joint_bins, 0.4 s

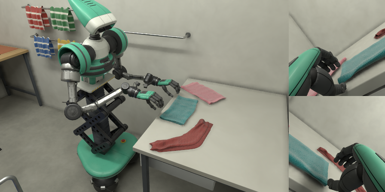R joints 22 32 -45 123 -27 -59 59, 528 -70 273, 61 4 -79, 79 7 61, 43, tips 15 18 124, 21 76 126, 4 76 126, -13 76 122, -27 78 109. L joints -6 13 -11 120 -30 -27 39, 535 179 235, 70 0 -71, -71 -1 -70, 41, tips 15 -18 124, 21 -74 125, 4 -74 125, -13 -74 121, -28 -76 109. Torso joints 226. Base. Camera 1004 -1056 976, -43 75 -50, 88 48 -4

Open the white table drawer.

159 168 152 132 248 131 80 131 128 125 128 128 130 128 128 130 128 128 130 128 128 130 128 123 136 128 146 137 114 124 107 128 128 127 128 128 128 128 127 128 128 128 128 128 128 128 128 128 128 128
